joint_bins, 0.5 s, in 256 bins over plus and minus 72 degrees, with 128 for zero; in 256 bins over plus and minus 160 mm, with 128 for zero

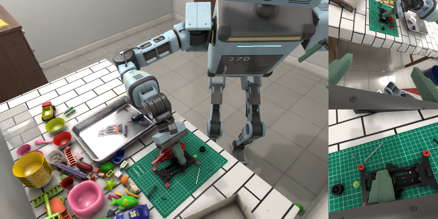R joints 96 66 -65 105 -98 52 -7, 597 -299 34, 48 41 -77, 66 -75 2, 0. L joints 30 137 19 136 6 24 -47, 398 125 263, 25 -75 -61, -83 -49 27, 110. Torso joints 274. Camera 1036 -285 691, -72 -10 -69, -8 99 -6

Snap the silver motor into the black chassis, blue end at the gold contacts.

136 126 128 130 126 137 139 1 129 127 127 129 128 128 128 255 128
